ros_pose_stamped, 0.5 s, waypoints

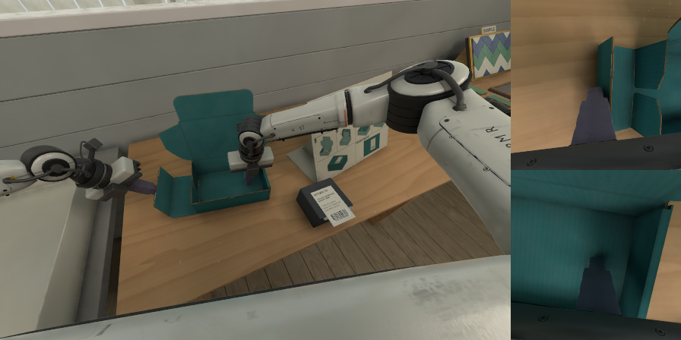R 498 -35 816, 13 5 -99, 9 -100 -4, 0. L 473 259 854, 24 -38 -89, 24 -87 43, 0. Base. Head -8 52. Camera 141 -9 1339, 61 -9 -79, -14 -99 0
right_pose: {position: {x: 0.4975, y: -0.0355, z: 0.8162}, orientation: {x: -0.997, y: -0.042, z: -0.065, w: 0.022}}
right_gripper: {position: 0.0000}
left_pose: {position: {x: 0.4730, y: 0.2593, z: 0.8540}, orientation: {x: 0.963, y: 0.143, z: 0.095, w: 0.209}}
left_gripper: {position: 0.0000}
base: {forward: 0.0000, left: 0.0000, turn_left: 0.000}
head: {pan: -0.140, tilt: 0.908}

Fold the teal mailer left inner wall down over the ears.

right_pose: {position: {x: 0.4941, y: -0.0336, z: 0.8001}, orientation: {x: -0.997, y: -0.042, z: -0.061, w: 0.027}}
left_pose: {position: {x: 0.4836, y: 0.1804, z: 0.8955}, orientation: {x: 0.969, y: 0.044, z: 0.073, w: 0.232}}
base: {forward: 0.0001, left: 0.0000, turn_left: 0.000}
